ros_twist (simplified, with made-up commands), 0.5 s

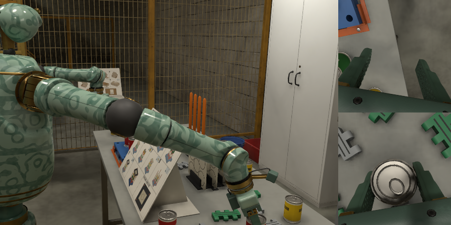R 370 -773 65, 26 -29 -92, -71 -70 2, 52. L 514 187 159, 1 0 -100, -61 79 0, 66. Base. Camera -359 -1138 563, 70 67 -23, 69 -72 1

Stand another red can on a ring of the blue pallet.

right_twist: {linear: {x: 0.023, y: 0.027, z: 0.208}, angular: {x: 0.00, y: 0.00, z: 0.00}}
right_gripper: {position: 0.041}
left_twist: {linear: {x: 0.000, y: 0.000, z: 0.000}, angular: {x: 0.00, y: 0.00, z: 0.00}}
left_gripper: {position: 0.066}
cmd_vel: {linear: {x: 0.000, y: 0.000}, angular: {z: 0.000}}
